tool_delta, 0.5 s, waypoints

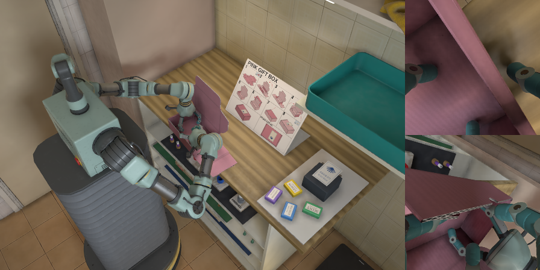R -124 1312 1130, -45 58 68, -31 -82 49, 55, tips 0 -35 147, 31 18 147, -30 18 147. L -146 1372 1275, -4 100 6, -52 -7 85, 89, tips 0 50 147, 42 -27 146, -49 -28 147. Base. Camera 2191, -4 76 65, 100 5 0

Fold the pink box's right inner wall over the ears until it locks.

R472452416497486517480t500512500i490494500m510493500 L503503514496501501496t500500500i507505502m511503500 B500500500
